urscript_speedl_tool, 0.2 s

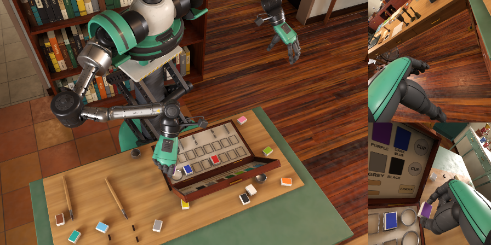R -41 986 565, 0 100 0, -19 0 -98, 16, tips 15 24 124, 16 68 125, 7 43 67, -10 40 59, -21 40 54. L 409 926 1083, 1 100 0, -73 1 69, 96, tips 15 12 123, 21 -106 124, 4 -106 125, -13 -107 122, -28 -104 102. Base. Camera 1075, 0 79 61, 100 0 0

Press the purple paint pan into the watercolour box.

speedl(in_tool([0.094, -0.070, 0.001, 0.00, -0.02, -0.66]), a=5) # right
rq_move(251) # right
set_thumb([0.000, 0.000, 0.000]) # right
set_index([0.000, 0.000, 0.000]) # right
set_middle([0.000, 0.000, -0.008]) # right
set_ring([0.000, 0.005, -0.008]) # right
set_little([-0.001, 0.005, -0.009]) # right
speedl(in_tool([0.000, 0.000, 0.000, 0.00, 0.00, 0.00]), a=5) # left
rq_move(0) # left
set_thumb([0.000, 0.000, 0.000]) # left
set_index([0.000, 0.000, 0.000]) # left
set_middle([0.000, 0.000, 0.000]) # left
set_ring([0.000, 0.000, 0.000]) # left
set_little([0.000, 0.000, 0.000]) # left
set_base([0.000, 0.000, 0.00])
